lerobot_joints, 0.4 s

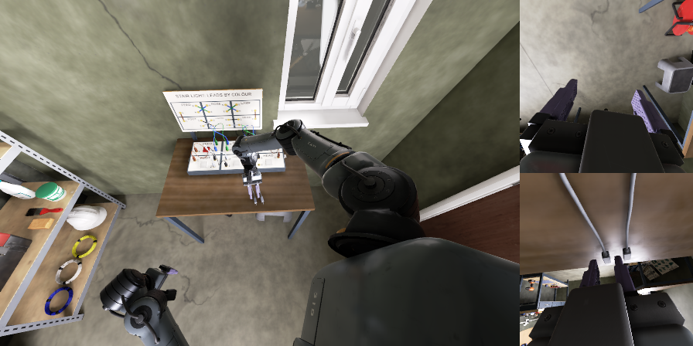R joints 53 51 -91 50 -74 31 141, 355 -424 834, -32 50 -80, -84 -54 0, 28. L joints 18 -5 -25 90 11 -108 15, 492 63 950, 0 0 -100, 0 -100 0, 94. Torso joints 549. Base. Head -69 57. Camera 185 -65 1668, 20 -50 -84, -93 -36 0
{"right_j1.pos": 53.1, "right_j2.pos": 51.0, "right_j3.pos": -91.5, "right_j4.pos": 49.9, "right_j5.pos": -74.1, "right_j6.pos": 31.3, "right_j7.pos": 140.8, "right_grip.pos": 30, "left_j1.pos": 17.7, "left_j2.pos": -4.8, "left_j3.pos": -25.1, "left_j4.pos": 89.7, "left_j5.pos": 10.6, "left_j6.pos": -108.0, "left_j7.pos": 15.2, "left_grip.pos": 100, "t1.pos": 548.6, "forward.pos": 0.0, "left.pos": 0.0, "turn_left.pos": 0.0, "pan.pos": -68.8, "tilt.pos": 57.2}

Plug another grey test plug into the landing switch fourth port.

{"right_j1.pos": 50.9, "right_j2.pos": 50.3, "right_j3.pos": -90.4, "right_j4.pos": 50.0, "right_j5.pos": -72.0, "right_j6.pos": 30.5, "right_j7.pos": 142.0, "right_grip.pos": 30, "left_j1.pos": 17.7, "left_j2.pos": -4.8, "left_j3.pos": -25.1, "left_j4.pos": 89.6, "left_j5.pos": 10.6, "left_j6.pos": -107.9, "left_j7.pos": 15.2, "left_grip.pos": 100, "t1.pos": 548.6, "forward.pos": -0.1, "left.pos": -0.1, "turn_left.pos": 0.0, "pan.pos": -68.7, "tilt.pos": 57.3}
